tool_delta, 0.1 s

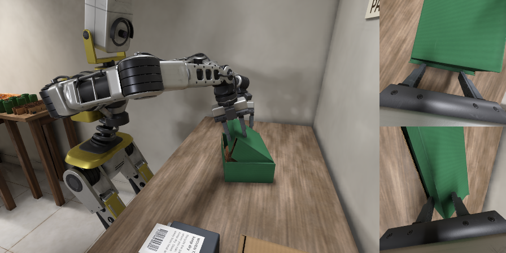R 152 314 664, 28 96 -2, 96 -28 -8, 42. L 209 379 853, -4 91 -42, -100 0 9, 80. Base. Camera 465, -1 38 92, 100 3 0

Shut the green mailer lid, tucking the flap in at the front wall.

R499497507490499500499 L497501505500499500501 B500500500
